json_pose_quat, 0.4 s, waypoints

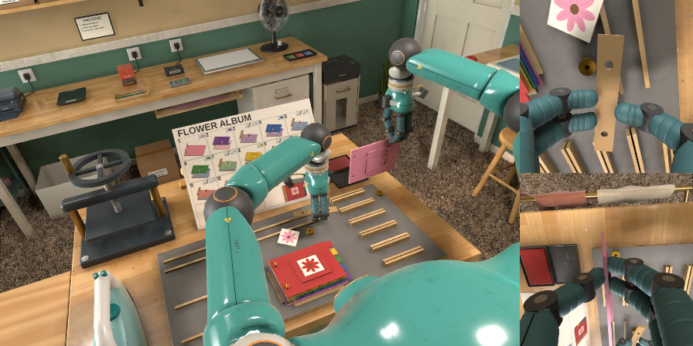R 566 -351 1077, 1 0 -100, -100 2 -1, 0, tips 0 -8 145, 12 7 146, -12 7 146. L 511 -84 950, 1 -1 -100, 95 -31 1, 14, tips 0 16 129, 12 -15 131, -12 -15 130. Base. Camera -157 262 1638, 78 -23 -59, -35 -93 -10
{"right": {"position": [0.566, -0.351, 1.077], "rotation": [0.001, -0.701, 0.713, -0.004], "gripper": 0.000, "thumb": [0.000, -0.008, 0.145], "index": [0.012, 0.007, 0.146], "middle": [-0.012, 0.007, 0.146]}, "left": {"position": [0.511, -0.084, 0.950], "rotation": [0.006, 0.811, 0.585, 0.000], "gripper": 0.014, "thumb": [0.000, 0.016, 0.129], "index": [0.012, -0.015, 0.131], "middle": [-0.012, -0.015, 0.130]}, "base": [0.000, 0.000, 0.000]}

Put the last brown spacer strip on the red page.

{"right": {"thumb": [0.000, 0.013, 0.132], "index": [0.012, -0.010, 0.137], "middle": [-0.012, -0.012, 0.136]}, "left": {"position": [0.464, -0.030, 0.959], "rotation": [0.011, 0.920, 0.391, -0.003], "gripper": 0.012, "thumb": [0.000, 0.014, 0.128], "index": [0.012, -0.014, 0.129], "middle": [-0.012, -0.014, 0.130]}}
